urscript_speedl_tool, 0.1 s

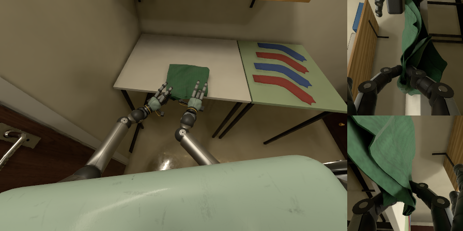R 164 581 514, 39 9 92, 1 -100 9, 0, tips 0 -11 145, 23 78 145, 0 7 148, -23 78 145. L -27 581 496, 77 -2 64, 0 100 3, 0, tips 0 8 146, 23 -88 140, 0 -10 148, -23 -88 140. Base. Head -6 59. Camera 1363, 0 86 52, 100 0 0

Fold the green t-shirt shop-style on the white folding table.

speedl(in_tool([-0.010, -0.008, -0.015, 0.00, 0.00, 0.00]), a=5) # right
rq_move(255) # right
set_thumb([0.000, 0.000, 0.000]) # right
set_index([0.000, 0.000, 0.000]) # right
set_middle([0.000, 0.000, 0.000]) # right
set_ring([0.000, 0.000, 0.000]) # right
speedl(in_tool([0.001, -0.009, -0.014, 0.00, 0.00, 0.00]), a=5) # left
rq_move(255) # left
set_thumb([0.000, 0.000, 0.000]) # left
set_index([0.000, 0.025, 0.014]) # left
set_middle([0.000, 0.000, 0.000]) # left
set_ring([0.000, 0.020, 0.012]) # left
set_base([0.000, 0.000, 0.00])
set_head([0.00, 0.00])
